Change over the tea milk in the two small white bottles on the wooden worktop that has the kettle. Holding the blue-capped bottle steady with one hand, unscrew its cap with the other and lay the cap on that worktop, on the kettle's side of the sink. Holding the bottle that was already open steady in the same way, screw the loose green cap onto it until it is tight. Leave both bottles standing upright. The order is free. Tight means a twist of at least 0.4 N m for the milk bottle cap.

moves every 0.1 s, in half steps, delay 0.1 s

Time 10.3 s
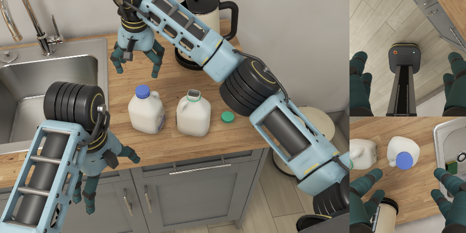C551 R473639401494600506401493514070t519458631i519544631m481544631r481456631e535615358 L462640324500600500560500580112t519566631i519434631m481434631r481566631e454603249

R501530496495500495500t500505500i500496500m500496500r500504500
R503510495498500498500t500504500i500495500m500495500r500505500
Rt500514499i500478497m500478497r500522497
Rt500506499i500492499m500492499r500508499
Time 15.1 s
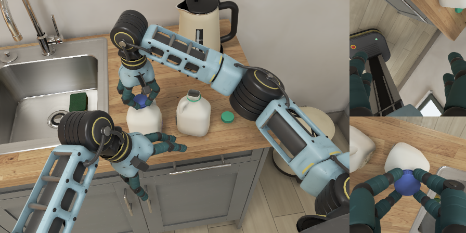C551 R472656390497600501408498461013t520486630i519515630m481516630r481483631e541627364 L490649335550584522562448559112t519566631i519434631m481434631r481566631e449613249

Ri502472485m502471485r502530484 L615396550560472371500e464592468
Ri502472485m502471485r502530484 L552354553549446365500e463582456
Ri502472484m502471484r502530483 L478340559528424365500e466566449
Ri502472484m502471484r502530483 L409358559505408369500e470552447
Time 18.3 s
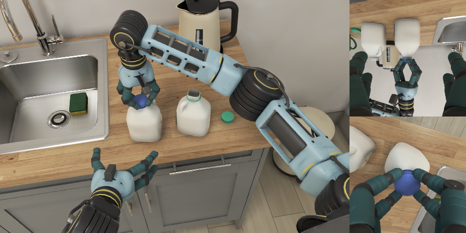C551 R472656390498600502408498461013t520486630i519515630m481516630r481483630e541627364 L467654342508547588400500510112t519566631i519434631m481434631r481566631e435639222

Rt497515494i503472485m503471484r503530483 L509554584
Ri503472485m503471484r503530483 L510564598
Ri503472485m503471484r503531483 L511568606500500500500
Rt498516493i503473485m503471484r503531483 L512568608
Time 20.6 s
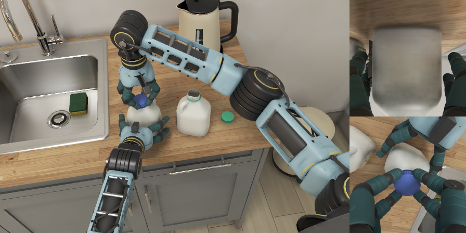C551 R472656390497600502408498461013t519485630i519515630m481516630r481483630e541627364 L472681388509547588401500510112t519566631i519434631m481434631r481566631e464647263

Ri504473485m504471484r504531483
R501502496t499514494i502476488m502474487r502527486 Lt500497500i500504500m500504500r500496500
Rt499506498i501490496m502489496r502512496 Lt500495500i500505500m500505500r500495500
R501500496t500499500i500501500m500501500r500499500 Lt500495500i500505500m500505500r500495500
Rt500497500i500503500m500503500r500497500 Lt500495500i500504500m500504500r500495500
Rt500495500i500504500m500504500r500496500 Lt500495500i500504500m500504500r500495500
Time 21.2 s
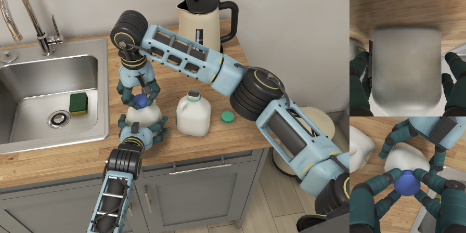C551 R472656390497600502408498461017t519484631i519516630m481518631r481481631e541627364 L472681388509547588401500510106t519561631i519439631m481439631r481561631e464647263

Rt499485500i500515500m500514500r500487500 Lt500495500i500504500m500504500r500496500
Rt499475500i500525500m500523500r500477500 Lt500496500i500504500m500504500r500496500
Rt499481500i500521500m500519500r500482500 Lt500496500i500504500m500504500r500496500
R502496498t500491500i500511500m500510500r500491500 Lt500496500i500504500m500504500r500496500
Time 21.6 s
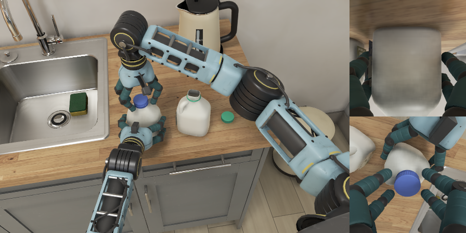C551 R472657390498600501408498461051t518465631i519532631m481533631r481466631e541627364 L472681388509547588401500510095t519555631i519444631m481444631r481556631e464647263

R501484496i500502500m500502500 Lt500496500i500504500m500499500r500496500
R501466496t500501500r500501500 Lt500496500i500504500r500496500
R501440496498500498500t500501500e479454484 Lt500501500i500499500m500501500r500501500
R501422496497500494500e470430471 Lt500496500i500508501m500509501r500493501
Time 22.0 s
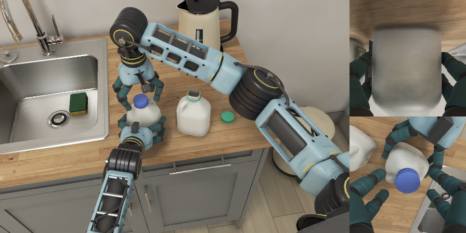C551 R472654390498600501408498461061t518461631i519538631m481539631r481461631e541626364 L471681388509547588401500510089t519551631i519446631m481443631r481553631e464647263

R501430496 Lt500490501i500517502m500518502r500485502
R501454496 Lt500485501i500523501m500524501r500477501
hold
hold
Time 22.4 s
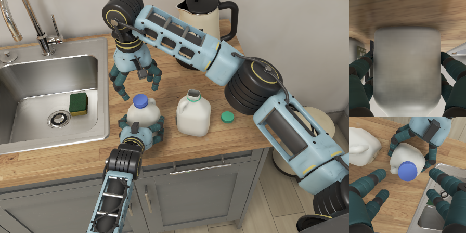C551 R472644390500600500408500461061t518462631i519538631m481538631r481462631e537617360 L472681388509547588401500510083t519549632i519449632m481449632r481550632e464647263

Lm500519501
hold
hold
hold
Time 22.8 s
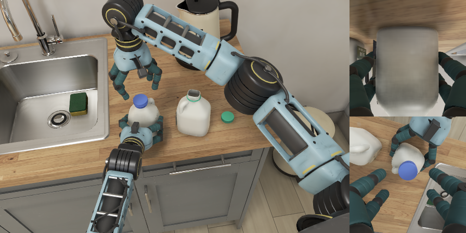C551 R472644390500600500408500461061t518462631i519538631m481538631r481462631e537616360 L472681388509547588401500510077t519546632i519452632m481452632r481547632e464647263

hold
R502498498
hold
R500498498
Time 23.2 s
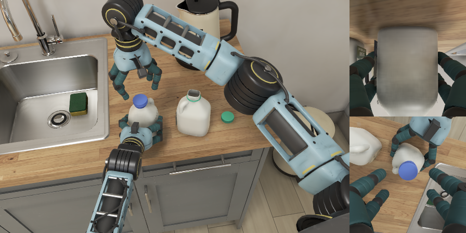C551 R472644390500600500408500461061t518462631i519538631m481538631r481462631e537616360 L471681388509547588401500510076t519546632i519454632m481453633r481546632e464647263

hold
hold
hold
R503518495t500504500i500496500m500496500r500504500
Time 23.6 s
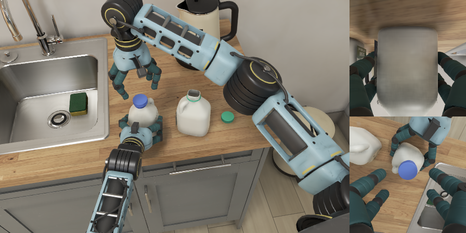C551 R472644390500600500408500461061t518462631i519538631m481538631r481462631e537616360 L471681388509547588401500510075t519545632i519454632m481453633r481546632e464647263

R503536495t500505500i500495500m500495500r500505500
R503554495t500505500i500495500m500495500r500505500
R502558498t500505500i500495500m500495500r500505500
R501552496t500505500i500495500m500495500r500505500
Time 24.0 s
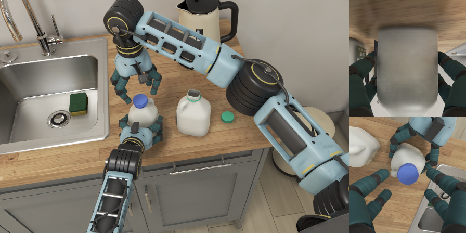C551 R472649390500600500408500461052t518466631i519534631m481534631r481466631e538619361 L472681388509547588401500510075t519545632i519454632m481453633r481546632e464647263

R501542496t500505500i500495500m500495500r500505500
R501526496t500505500i500495500m500495500r500505500
Rt500505500i500495500m500495500r500505500
R502504498t500505500i500495500m500495500r500505500
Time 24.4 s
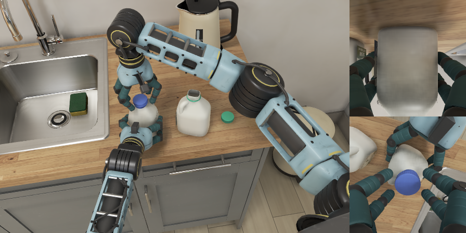C551 R472656390500600500408500461040t518472631i519529631m481529631r481471631e540623363 L472681388509547588401500510075t519545632i519454632m481453633r481546632e464647263

Rt500505500i500495500m500495500r500505500
Rt500504500i500495500m500495500r500505500
Rt500504500i500496500m500495500r500505500
Rt500504500i500496500m500495500r500505500
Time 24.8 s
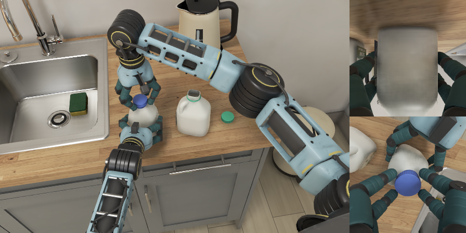C551 R472657390500600500408500461029t518478631i519523631m481523631r481477631e540623363 L471681388509547588401500510075t519545632i519454632m481453633r481546632e464647263

Rt500504500i500496500m500495500r500505500
Rt500504500i500496500m500495500r500505500
R501498496500498500500t500499500i500496500m500495500r500505500
R501498496500486500500t500501500i500499500m500498500r500502500
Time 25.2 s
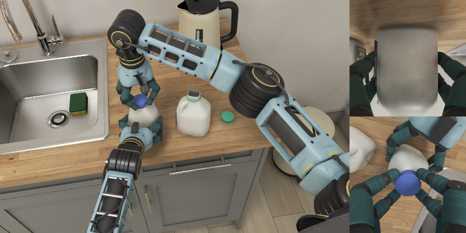C551 R472657390500600500408500461023t518481631i519520631m481519631r481481631e540623363 L472681388509547588401500510075t519545632i519454632m481453633r481546632e464647263

R501498496500472500500t500509497i500488496m500487495r500513495
R501498496500450500500t500516494i500479491m500478490r500522490
R501498496500430500500i500478491m500478490r500523489
R503496495500408500500t500514494i500478490m500478489r500523489
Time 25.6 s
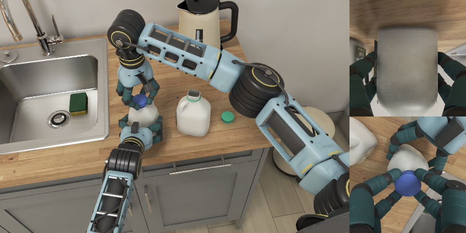C551 R472657390500600500416500446017t519484630i519517630m481516630r481484631e540623363 L471681388509547588400500510075t519545632i519454632m481453633r481546632e464647263

R503496495500390500500t499515494i500475488m500476488r500525487
R503494495500374500500t498516492i500472485m500476487r500527485
R503494495500366500500t497515493i500470484m500476487r500529484
R503494495502362500500r500528485
